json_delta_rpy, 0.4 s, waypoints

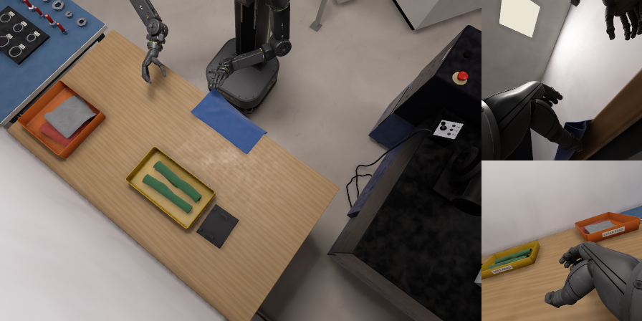R 637 -30 951, 40 75 -53, 88 -47 0, 56, tips 12 5 104, 18 74 105, 3 73 105, -11 74 102, -23 74 92. L 504 166 847, 93 35 -9, -8 -3 -100, 75, tips 13 5 105, 17 -83 106, 3 -83 105, -10 -83 102, -23 -80 90. Base. Camera 1031 669 2095, -24 -16 -96, -55 83 0

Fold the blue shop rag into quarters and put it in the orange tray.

{"right": {"position": {"x": -0.5, "y": -0.5, "z": -0.4}, "thumb": {"thumb_x": 0.1, "thumb_y": -0.1, "thumb_z": -0.1}, "index": {"index_x": 0.0, "index_y": 0.2, "index_z": 0.0}, "middle": {"middle_x": 0.0, "middle_y": 0.5, "middle_z": 0.0}, "ring": {"ring_x": 0.4, "ring_y": -0.1, "ring_z": 0.0}, "little": {"little_x": -0.3, "little_y": 0.9, "little_z": 0.0}}, "left": {"position": {"x": -0.6, "y": 0.2, "z": -2.7}, "grip": 0.82, "thumb": {"thumb_x": 0.0, "thumb_y": -5.0, "thumb_z": 0.0}, "index": {"index_x": 0.0, "index_y": 4.0, "index_z": 0.0}, "middle": {"middle_x": 0.0, "middle_y": 5.7, "middle_z": 0.0}, "ring": {"ring_x": 0.0, "ring_y": 7.3, "ring_z": 0.0}, "little": {"little_x": 0.1, "little_y": 7.8, "little_z": 1.7}}, "base": {"forward": 0.0, "left": 0.1, "turn_left": 0.0}}
